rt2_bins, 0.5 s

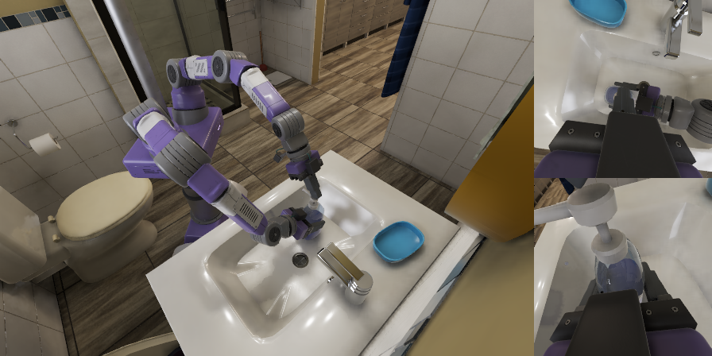R 556 -309 -21, 64 59 -50, 68 -74 0, 61. L 554 -315 117, 38 -36 -85, -68 -73 1, 0. Camera 492 -807 701, -11 68 -72, 99 9 -7

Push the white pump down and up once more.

0 128 128 128 128 128 128 116 128 128 114 128 128 128 255
